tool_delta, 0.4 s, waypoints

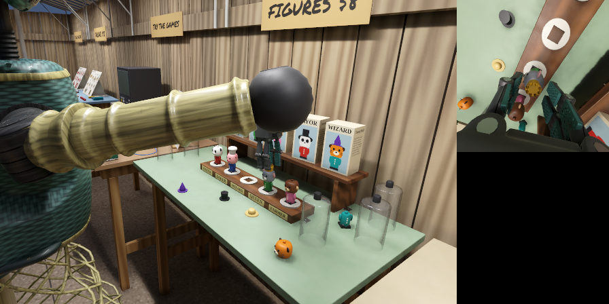R 149 363 978, 9 99 -10, 69 1 72, 49. Base. Camera 505, 1 32 95, 100 -2 0

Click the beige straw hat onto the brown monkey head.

R483453462500500500500 B500500500
